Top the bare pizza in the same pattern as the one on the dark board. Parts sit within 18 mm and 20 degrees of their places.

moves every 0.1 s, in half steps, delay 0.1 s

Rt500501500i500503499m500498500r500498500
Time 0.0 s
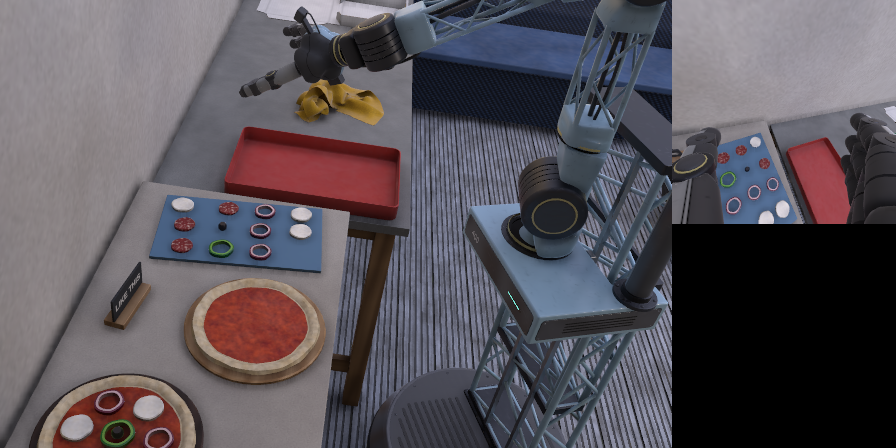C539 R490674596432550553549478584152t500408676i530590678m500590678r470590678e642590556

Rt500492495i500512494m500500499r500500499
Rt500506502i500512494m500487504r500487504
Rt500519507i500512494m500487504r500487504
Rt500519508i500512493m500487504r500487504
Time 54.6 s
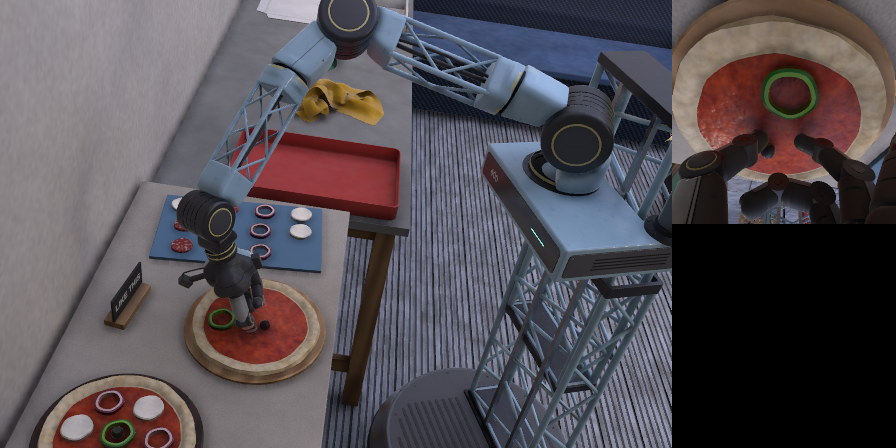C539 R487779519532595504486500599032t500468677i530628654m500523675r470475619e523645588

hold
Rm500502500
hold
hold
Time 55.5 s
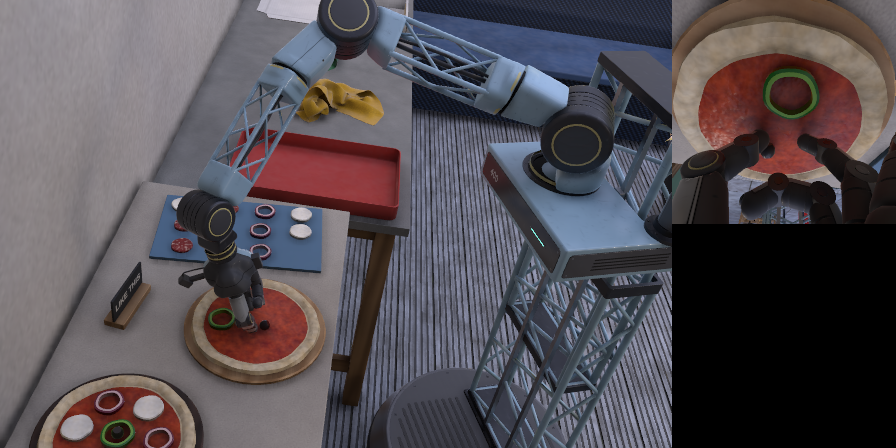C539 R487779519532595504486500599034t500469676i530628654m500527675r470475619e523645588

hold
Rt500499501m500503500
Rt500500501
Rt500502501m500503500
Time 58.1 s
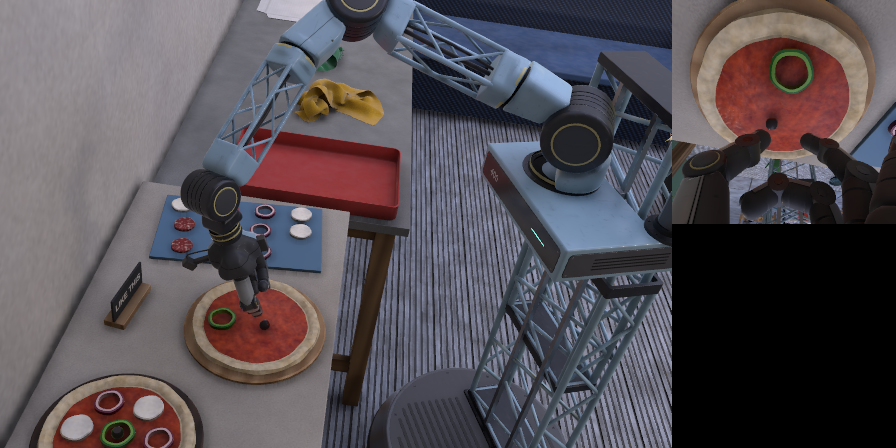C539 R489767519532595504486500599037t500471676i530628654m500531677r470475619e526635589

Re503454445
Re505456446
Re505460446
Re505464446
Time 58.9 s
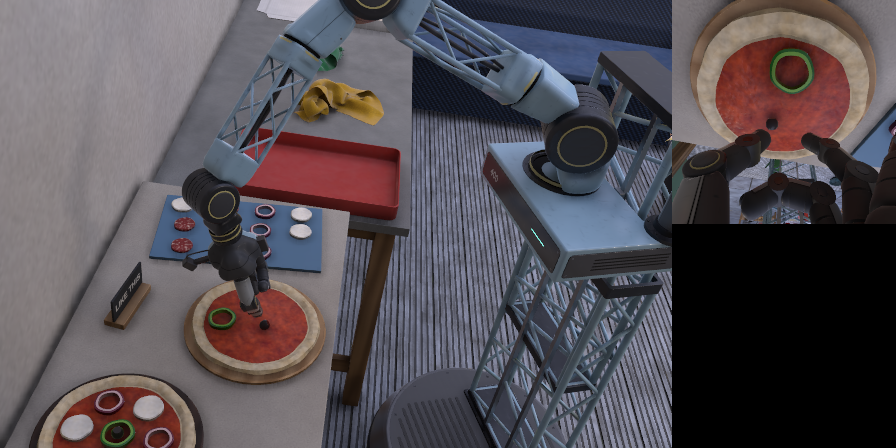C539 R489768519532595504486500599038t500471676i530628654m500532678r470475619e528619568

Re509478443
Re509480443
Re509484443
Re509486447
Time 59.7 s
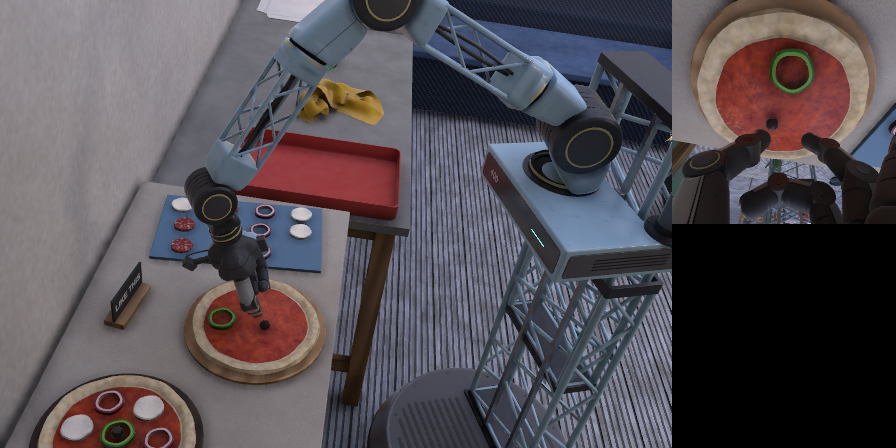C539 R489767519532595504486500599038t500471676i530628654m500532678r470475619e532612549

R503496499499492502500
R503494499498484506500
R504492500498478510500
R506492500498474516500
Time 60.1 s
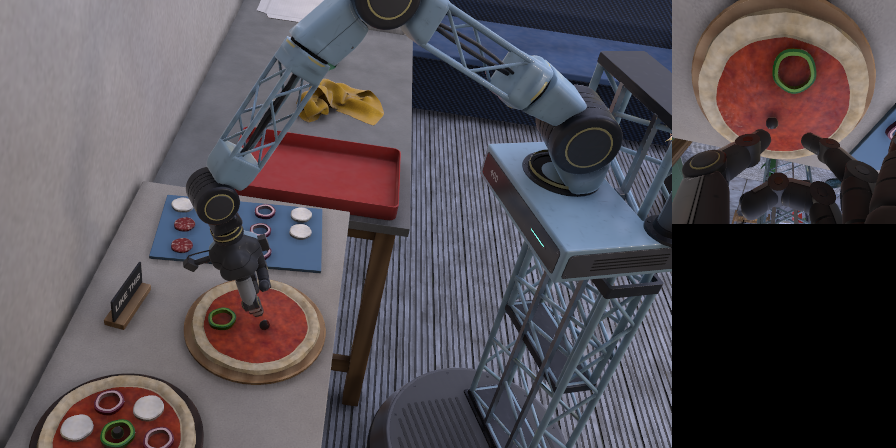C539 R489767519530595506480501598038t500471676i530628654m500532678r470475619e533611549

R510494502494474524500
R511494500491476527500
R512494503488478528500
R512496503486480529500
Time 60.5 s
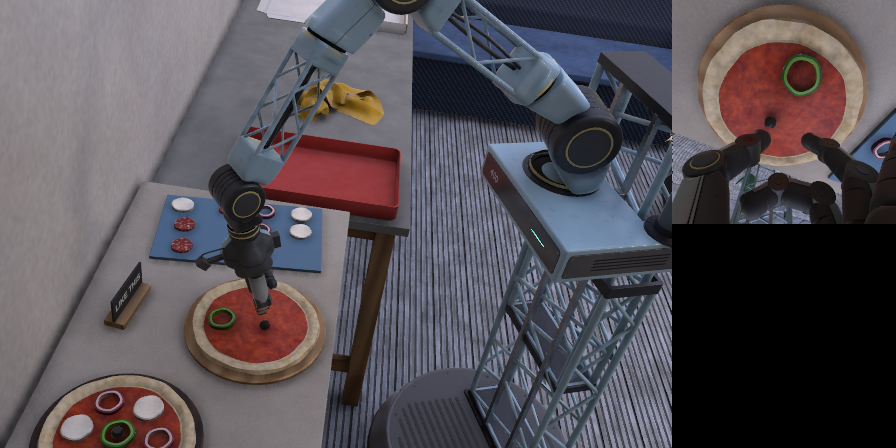C539 R490766519514599506462500593038t500471676i530628654m500532678r470475619e538603548

R512498503485482531500
R512498503483484530500
R512500503483486530500
R511502505481486529500
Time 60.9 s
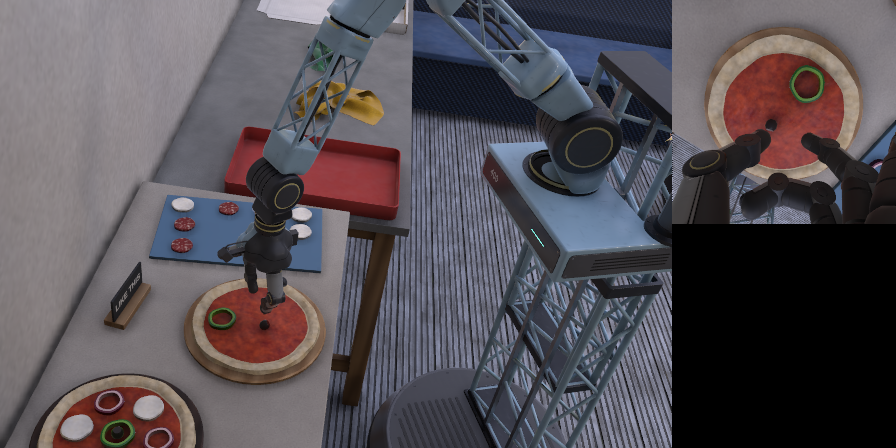C539 R492765519493600496449500586038t500471676i530628654m500532678r470475619e544594550

R512502503481486529500
R511502505480488528500
R513504501480488528500
R512508503478488528500e487514510
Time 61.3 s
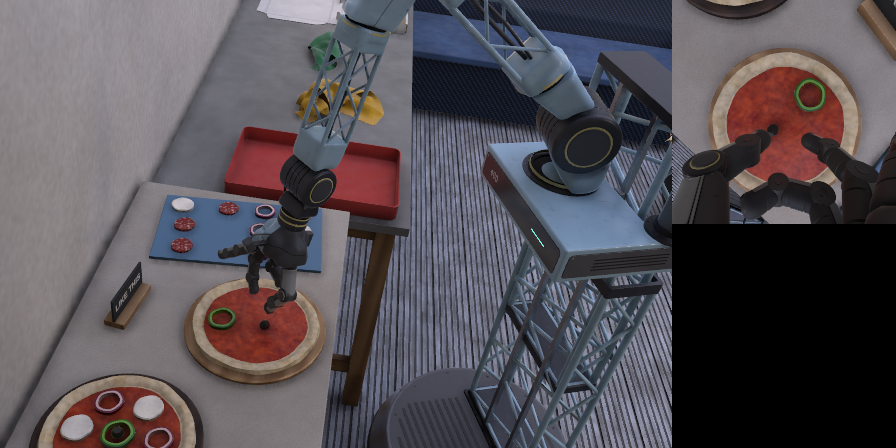C539 R494765519474594480441500581038t500471676i530628654m500532678r470475619e547591552

R512510503477488529500e477524519
R511512505475488529500e469536533
R510512506476490527500e464546544
R509514504477490525500e461556551
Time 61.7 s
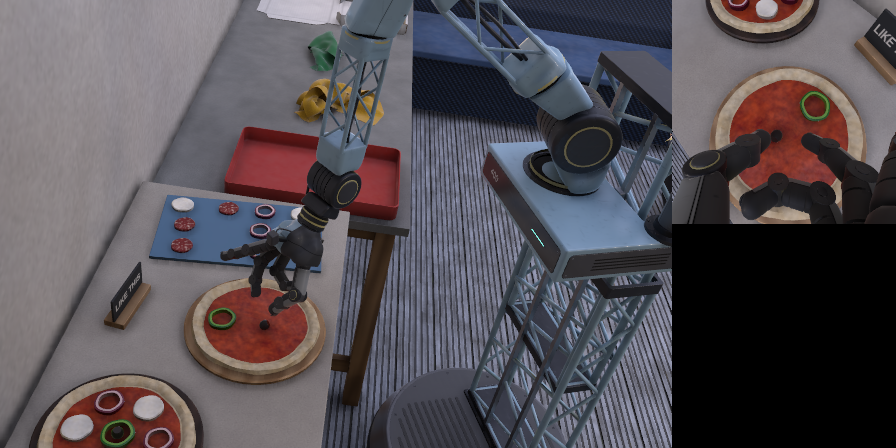C539 R497767520457581461433500574038t500471676i530628654m500532678r470475619e541598558

R507516503477492525500e459564552
R507520503478492521500
R507520503482494516500
R504520502489496511500
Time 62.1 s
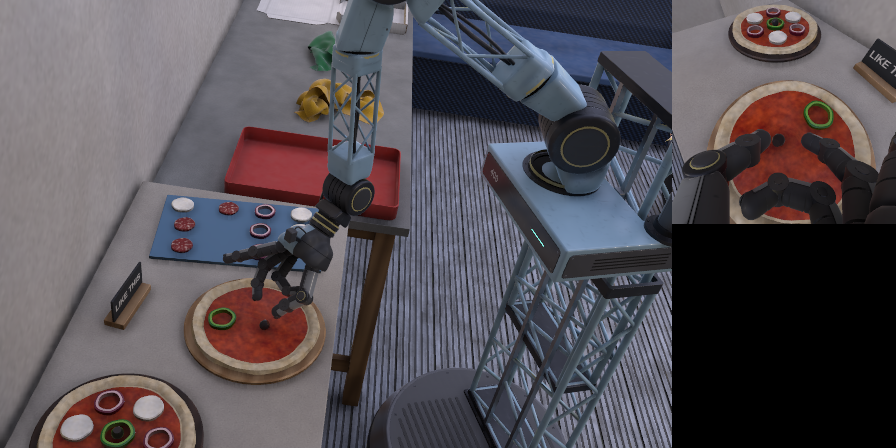C539 R498769520448568448429500570038t500471676i530628654m500532678r470475619e535607565

R502518501493498506500
R500512500
hold
hold
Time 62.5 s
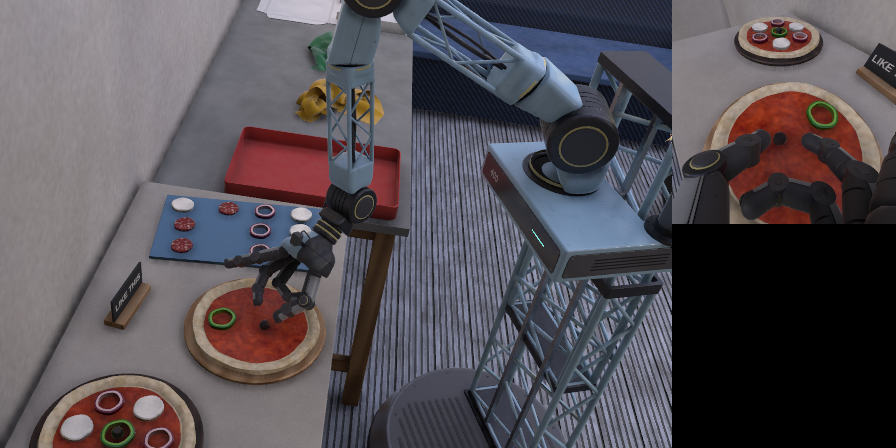C539 R499773520446562443427501569038t500471676i530628654m500532678r470475619e531615569

hold
R501498498500504500500
R501498498500508500500
R504496495500516500500
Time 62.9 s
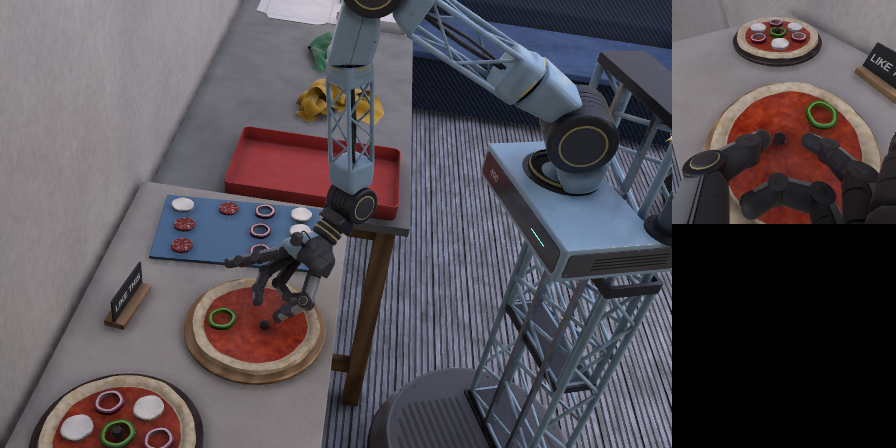C539 R499772520445562444429501570038t500471676i530628654m500532678r470475619e531615569

R505498493501526498500
R506498492501534498500
R506498492503538499500
R506500492503540499500
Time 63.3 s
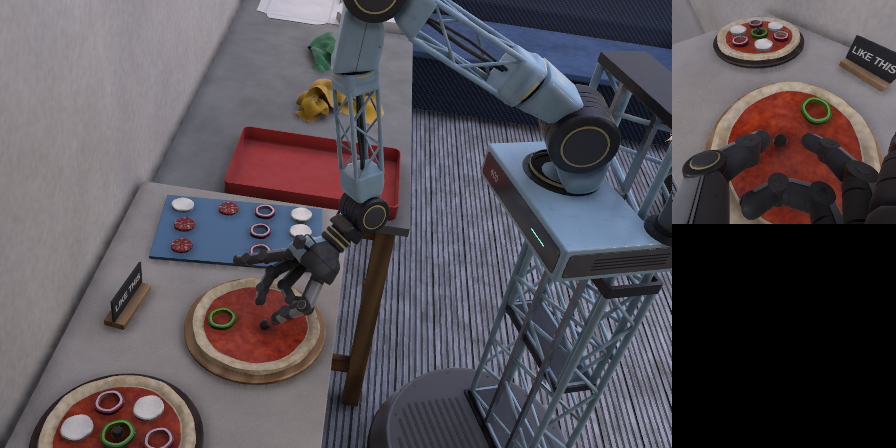C539 R499772519436563455444501583038t500471676i530628654m500532678r470475619e530614563

R506500490503538499500
R506500492503538499500
R504500491503536499500
R505502493503532499500
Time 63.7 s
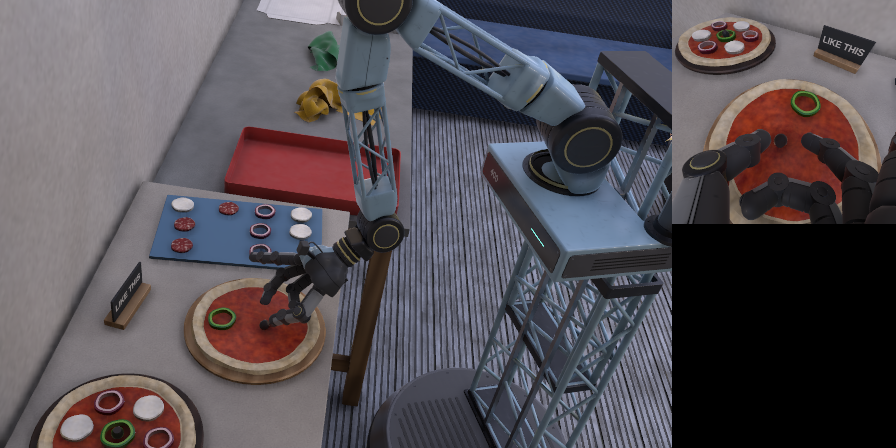C539 R500772517427564475468501595038t500471676i530628654m500532678r470475619e530615552

R505502493500526500500e502504453
R502502496500518500500e501502466
R502502496500510500500
hold
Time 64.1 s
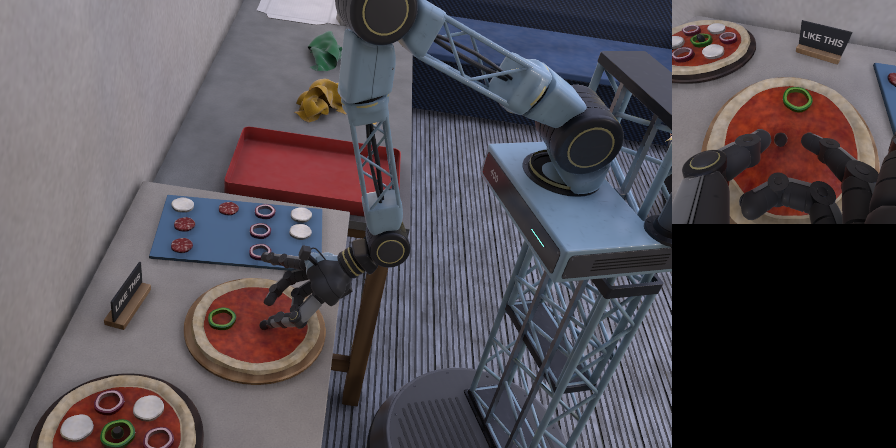C539 R500772517424564487484501599038t500471676i530628654m500532678r470475619e531616543

hold
hold
R494504500
R487512499
R483520499
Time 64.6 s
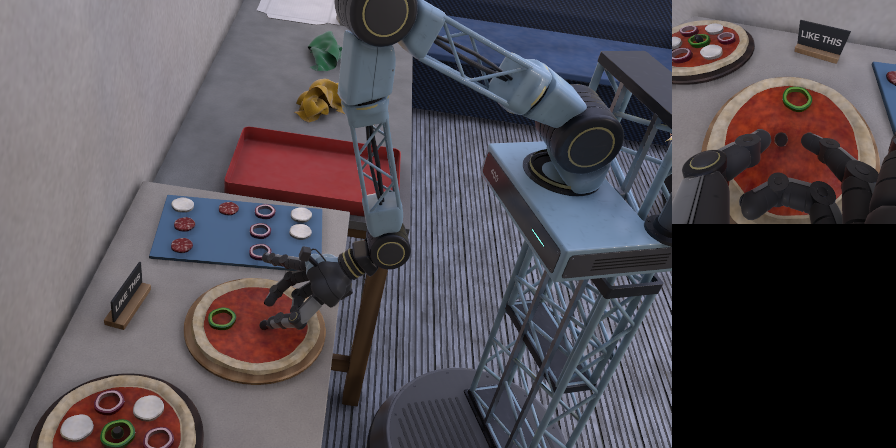C539 R500773516424564488485501599038t500471676i530628654m500532678r470475619e530616542

R483526499503500499500
R489526500
R496522498500500500500
R500516500
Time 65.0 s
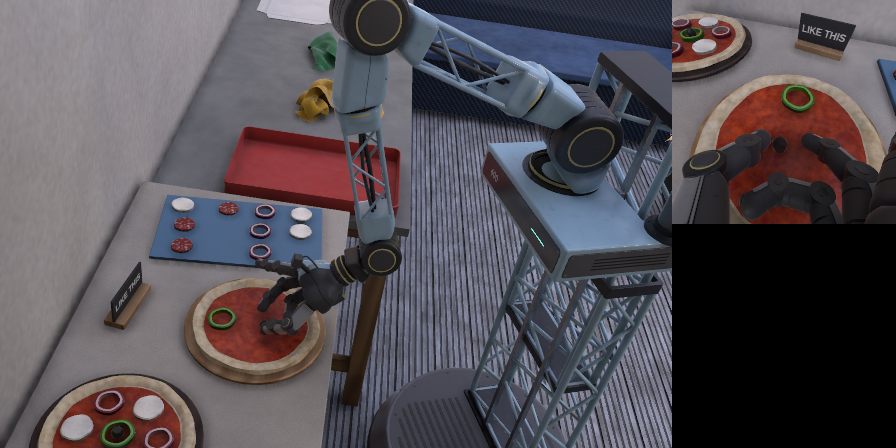C539 R497778516424565489485500599038t500471676i530628654m500532678r470475619e528621542

R499510502
hold
Rt500500499
hold
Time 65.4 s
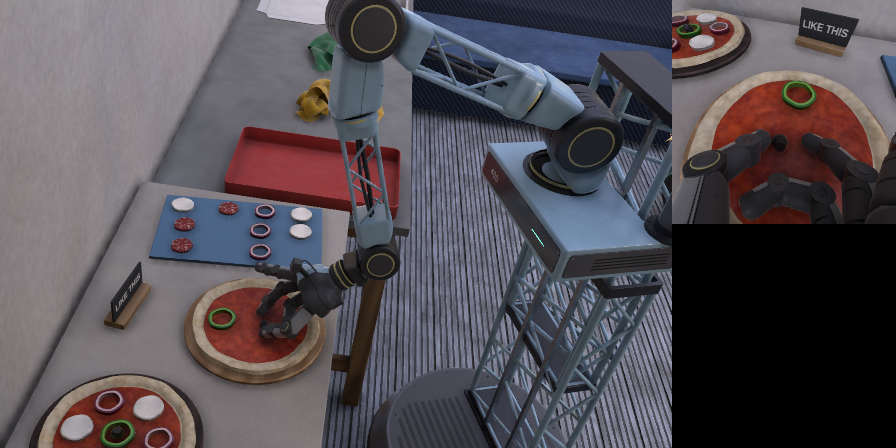C539 R497780516424564488485500599038t500471676i530628654m500532678r470475619e527623542

Rt500499499
hold
R500502500
hold
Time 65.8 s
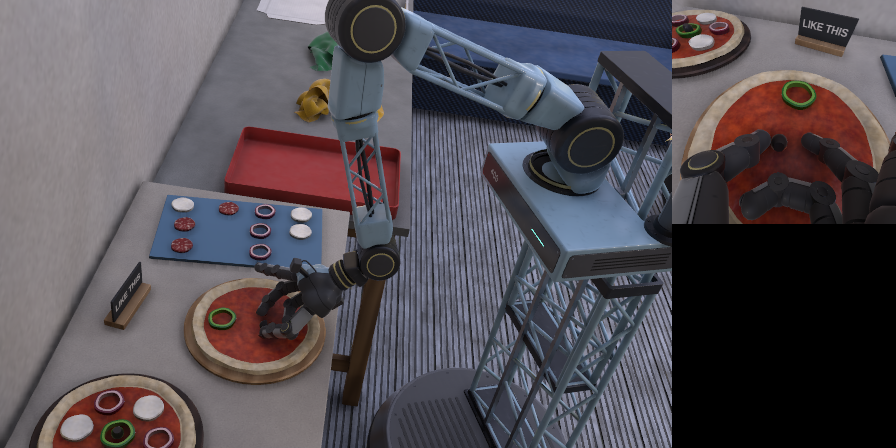C539 R497780516424564488485500599038t500471675i530628654m500532678r470475619e527623542

R500504500t500500501
Rt500501501
Rt500502501m500501499
R500502500
Rm500501500
Rm500498501
Rm500496499
Rm500496499
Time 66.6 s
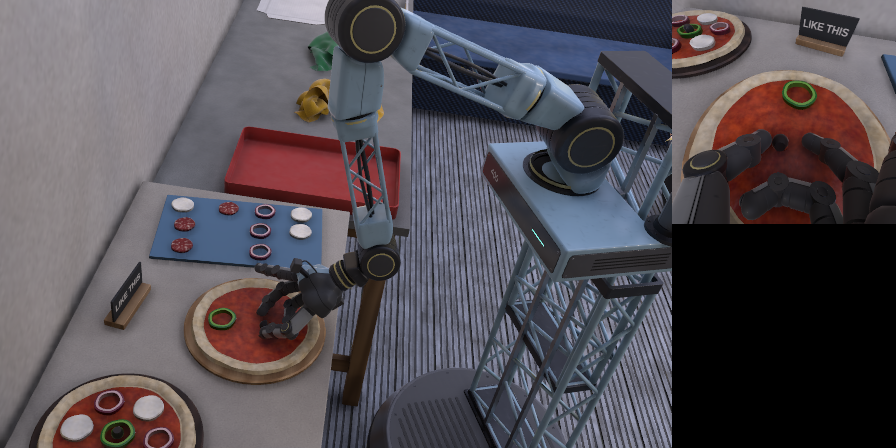C539 R497780516424564488485501599037t500472676i530628654m500532678r470475619e527624542

Rm500496499
Rm500496499
Rm500496499
Rm500496499
Rm500497499
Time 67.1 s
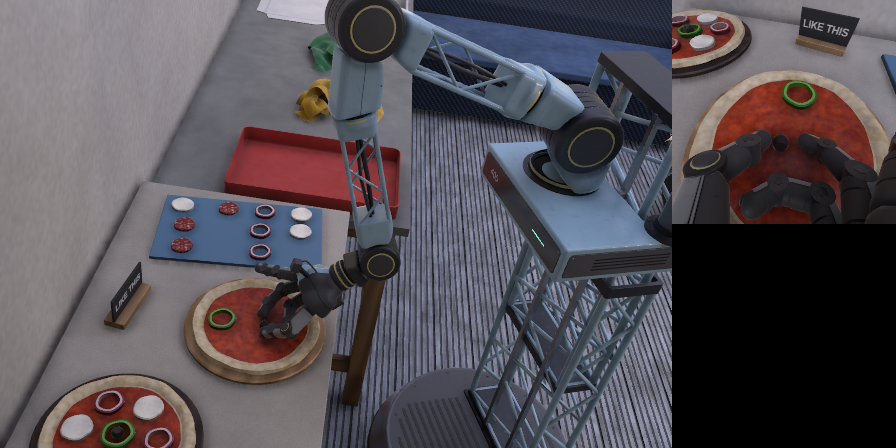C539 R497780516424564488485501599031t500472676i530628654m500526676r470475619e527624542

Rm500497500
Rm500497500
Rm500497500
Rm500497499
Rm500497499
Rm500497499
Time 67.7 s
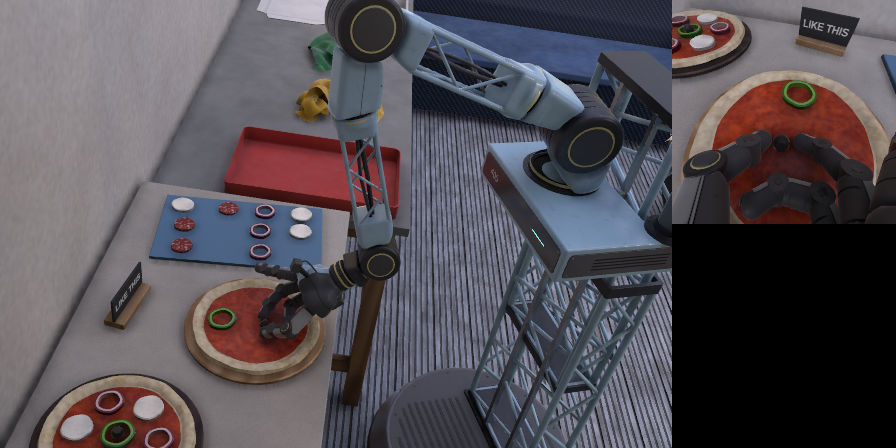C539 R497780516424564488485501599025t500472676i530628654m500520675r470475619e527624542

hold
R499500502m500497500
hold
Rm500498500
Rm500497500
Rm500497499
Rm500497499
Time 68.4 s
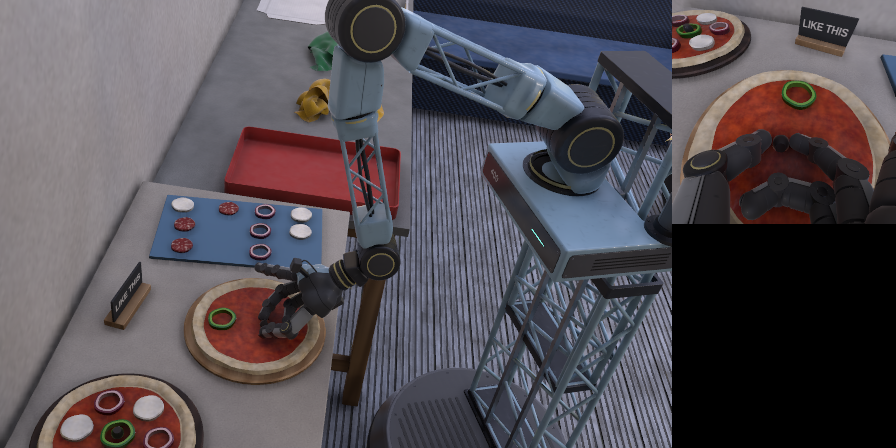C539 R497780516424564488485500599020t500472676i530628654m500516675r470475619e527624542

Rm500497499
hold
Rm500497500
hold
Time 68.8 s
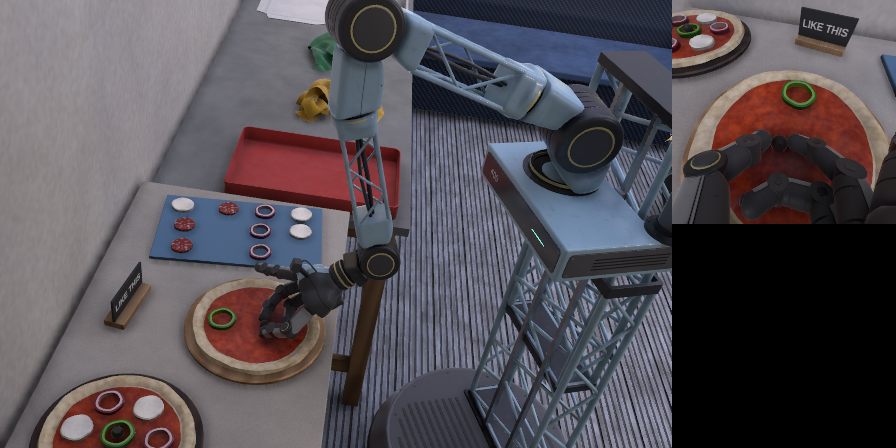C539 R497780516424564488485500599018t500472676i530628654m500514674r470475619e527624542

Rm500497499
hold
hold
hold
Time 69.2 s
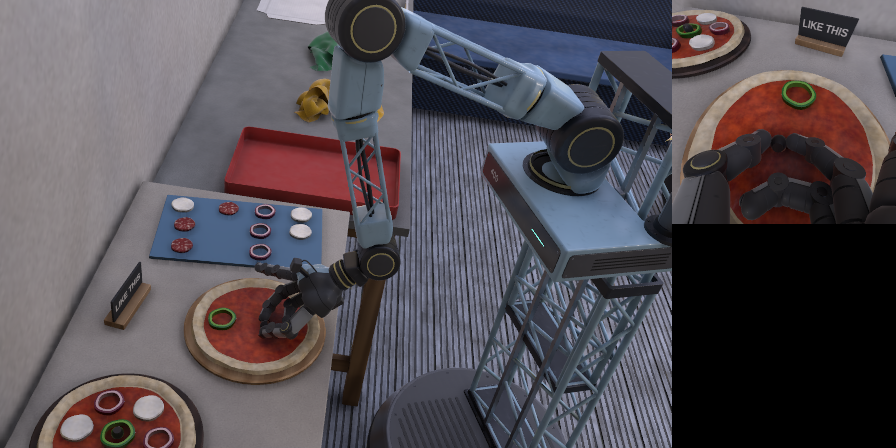C539 R497780516424564488485500599017t500472676i530628654m500513674r470475619e527623542

hold
Rm500499500
Rt500501500
R500500500t500500499
Rt500499500m500498499
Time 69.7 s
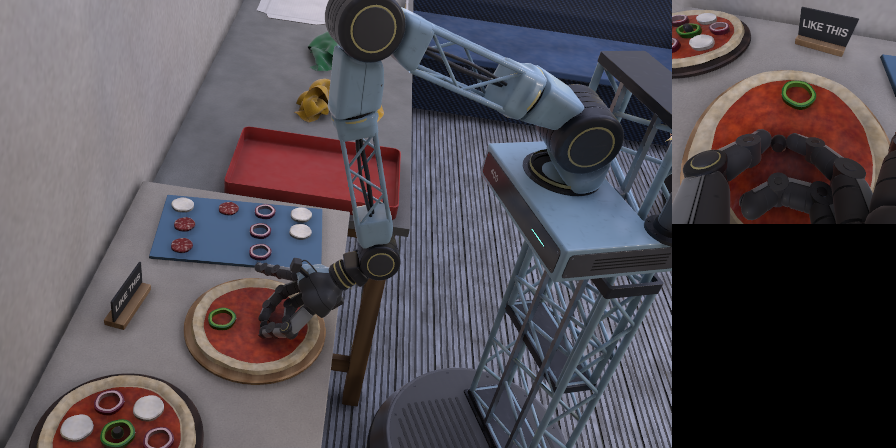C539 R497780516424564488485500599018t500472676i530628654m500513675r470475619e527624542

R500498500t499500500
R500494500
R500490500
R500484500m500499500
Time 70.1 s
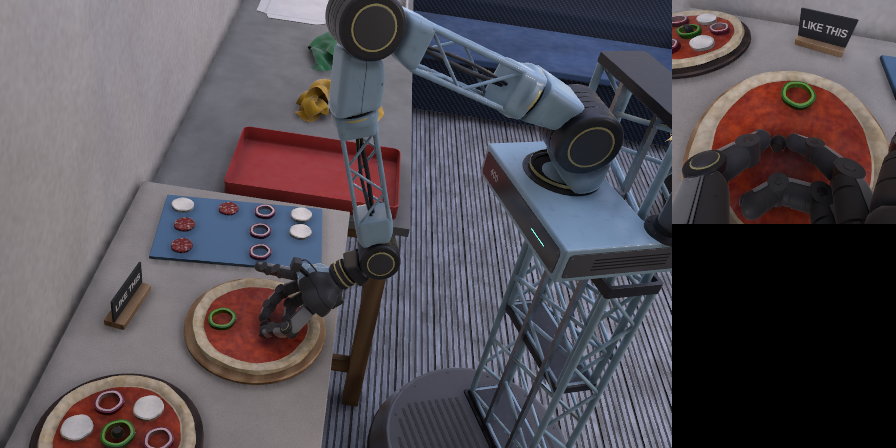C539 R497779516424564488485500599018t500471676i530628654m500512674r470475619e527623542

R497476501
R497472503
R493474506
R488478508
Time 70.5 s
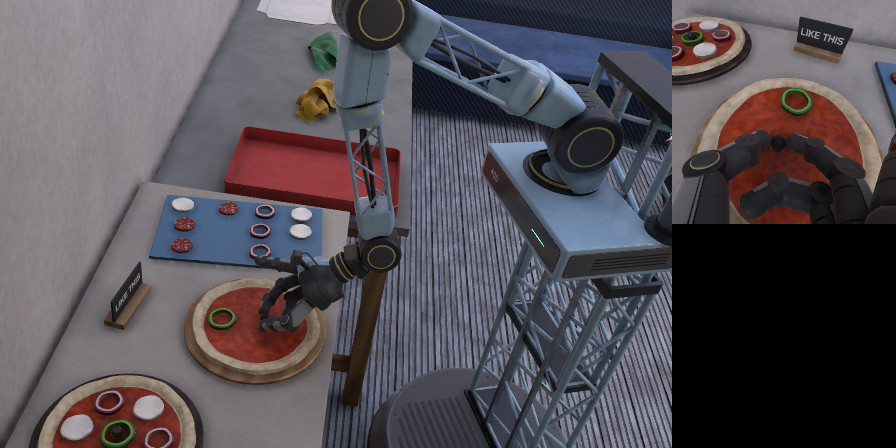C539 R496774517424564488485500599018t500471676i530628654m500512675r470475619e530617544

R491486507
hold
hold
hold
R497498501501498498500
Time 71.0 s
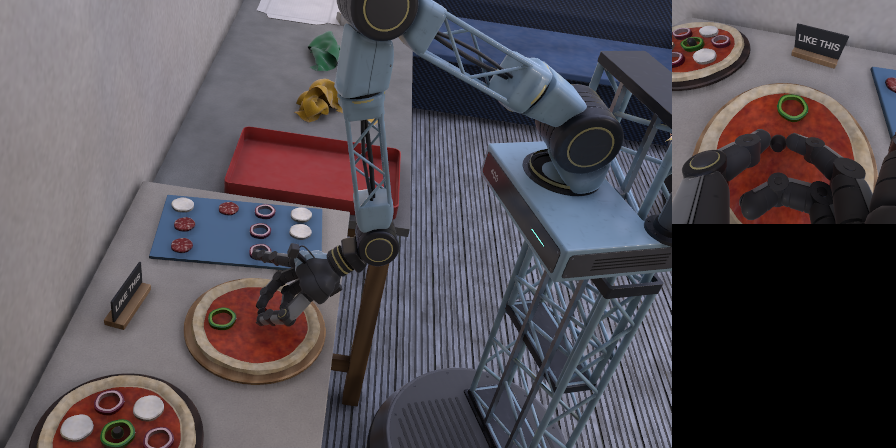C539 R495772518424564488485500599018t500471676i530628654m500512675r470475619e531615545

R497496501501496492500
R495496502502494484500
R492496503503494477500
R490494502506494470500
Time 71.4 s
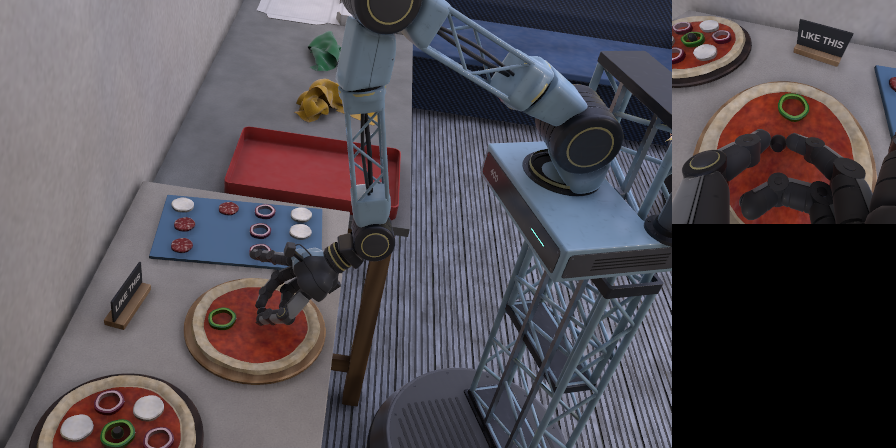C539 R495772518428569487482500598018t500471676i530628654m500512675r470475619e533611546

R490496502507494464500
R488496502507492462500
R490500504507494462500
R490500502509494463500
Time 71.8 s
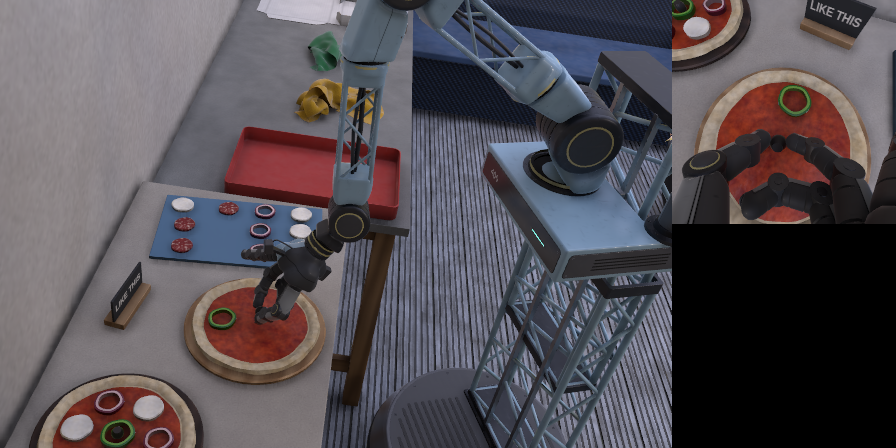C539 R493772519447584488478500598018t500471676i530628654m500512675r470475619e539600547

R489500500509494463500
R490502498509496463500
R489504500509496463500
R489506500511496463500
